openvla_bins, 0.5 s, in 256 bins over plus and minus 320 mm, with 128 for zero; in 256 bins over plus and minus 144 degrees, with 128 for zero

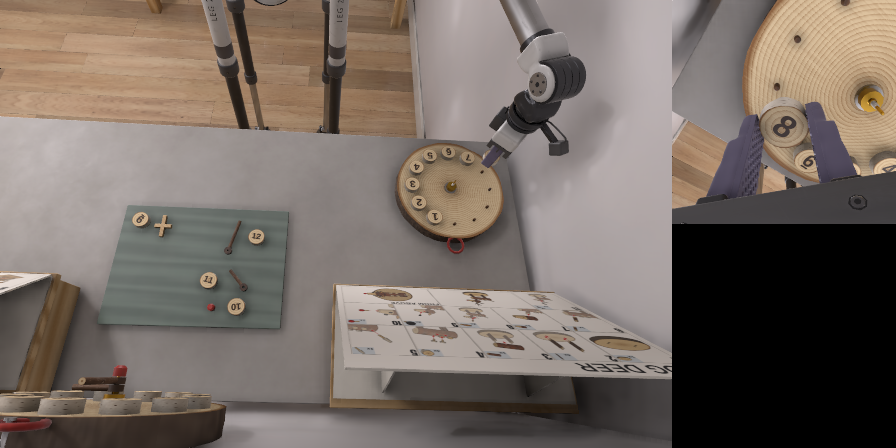R 345 -150 810, -7 38 92, -65 68 -33, 33. Base. Camera 1558, 5 -38 -92

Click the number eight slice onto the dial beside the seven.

130 128 129 128 128 128 50 128 128 128
